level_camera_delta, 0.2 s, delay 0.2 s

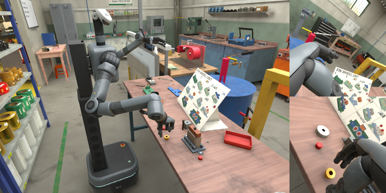R 95 600 761, 0 100 1, 67 -1 74, 49, tips 16 14 124, 27 79 125, 6 79 125, -13 40 67. L 102 224 1427, 27 28 -92, -96 6 -26, 96, tips 17 13 122, 29 -106 123, 6 -107 125, -18 -107 121. Base. Camera 1485, -1 44 90, 100 3 0

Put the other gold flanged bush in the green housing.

R509514508498500500499t500501499i500500500m500499500r500500500 L500500500 B500500500
